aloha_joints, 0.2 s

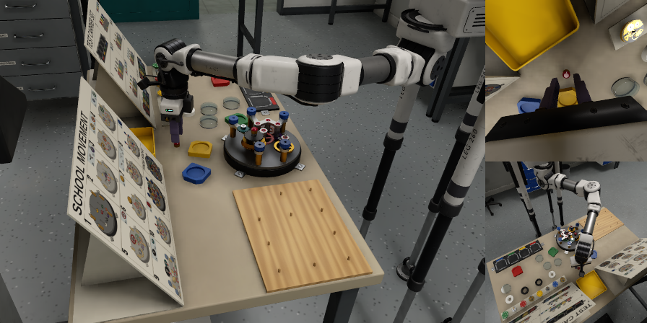R joints -29 98 99 79 80 83 -28, 831 -102 40, -1 0 -100, -34 -94 0, 29. Torso joints 637. Base. Camera 920 882 702, -21 -77 -61, -97 24 4
[-0.507, 1.716, 1.734, 1.375, 1.388, 1.445, -0.497, 0.26, 0.637, 0.000, 0.000, 0.000]

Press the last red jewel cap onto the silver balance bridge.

[-0.502, 1.715, 1.736, 1.370, 1.395, 1.439, -0.497, 0.26, 0.637, 0.000, 0.000, 0.000]
